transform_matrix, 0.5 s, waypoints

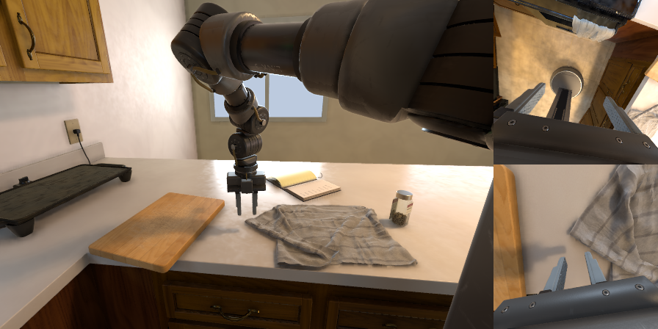R 309 -691 72, -1 0 -100, -99 -13 1, 35. L 456 -46 405, 0 0 -100, 0 -100 0, 110. Camera 249 -50 432, 9 -95 -31, -100 -8 -2
right matrix: 0.132 -0.991 -0.007 0.309 -0.991 -0.132 -0.001 -0.691 0.000 0.007 -1.000 0.072; gripper: 0.035
left matrix: 1.000 0.000 -0.001 0.456 0.000 -1.000 0.001 -0.046 -0.001 -0.001 -1.000 0.405; gripper: 0.110

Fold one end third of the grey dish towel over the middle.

right matrix: 0.637 -0.771 -0.005 0.294 -0.771 -0.637 -0.003 -0.729 -0.001 0.006 -1.000 0.040; gripper: 0.032
left matrix: 1.000 0.000 0.000 0.455 0.000 -1.000 0.000 -0.045 0.000 0.000 -1.000 0.405
